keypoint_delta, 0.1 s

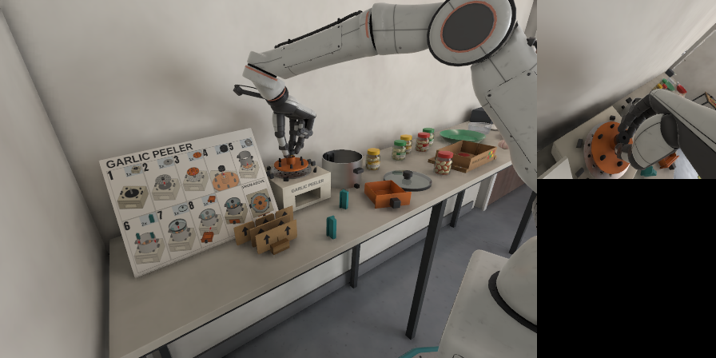R 50 285 830, -1 100 3, 64 -1 76, 20, tips 21 43 177, 34 85 178, 9 85 177, -14 61 79, -31 60 72. Base. Camera 463, -4 42 91, 100 8 0

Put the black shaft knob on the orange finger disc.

R497502500509501515499501482t502513497i499493498m500494498r500500500l501499500 B500500500
